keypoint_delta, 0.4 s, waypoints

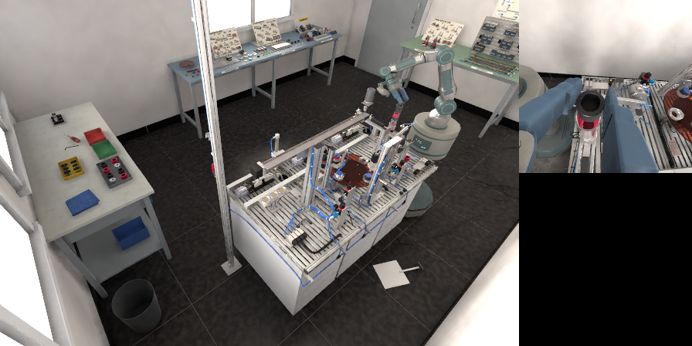R 1023 1036 1868, 41 56 -72, -90 9 -43, 37. Base. Camera 2240, 0 68 73, 100 0 0

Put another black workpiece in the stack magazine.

R499519505492502497508500504 B500500500
